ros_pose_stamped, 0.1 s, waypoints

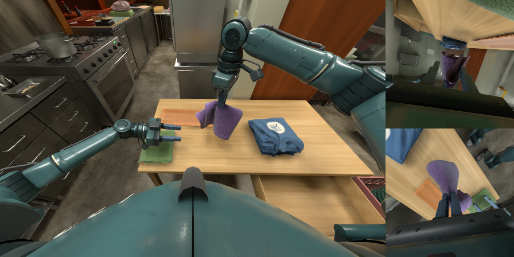R 486 -105 1055, -1 0 -100, -86 51 1, 7. L 448 62 927, 8 -97 -22, 100 8 -1, 49. Base. Head 0 49. Camera 107 0 1346, 66 0 -75, 0 -100 0
right_pose: {position: {x: 0.4857, y: -0.1052, z: 1.0545}, orientation: {x: 0.497, y: -0.867, z: -0.001, w: 0.004}}
right_gripper: {position: 0.0073}
left_pose: {position: {x: 0.4477, y: 0.0621, z: 0.9273}, orientation: {x: 0.526, y: 0.576, z: -0.427, w: 0.458}}
left_gripper: {position: 0.0486}
base: {forward: 0.0000, left: 0.0000, turn_left: 0.000}
head: {pan: 0.001, tilt: 0.851}

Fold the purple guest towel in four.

right_pose: {position: {x: 0.4886, y: -0.1092, z: 1.0663}, orientation: {x: 0.579, y: -0.815, z: 0.000, w: 0.005}}
right_gripper: {position: 0.0040}
left_pose: {position: {x: 0.4474, y: 0.0619, z: 0.9276}, orientation: {x: 0.525, y: 0.568, z: -0.436, w: 0.460}}
left_gripper: {position: 0.0406}
head: {pan: 0.015, tilt: 0.848}
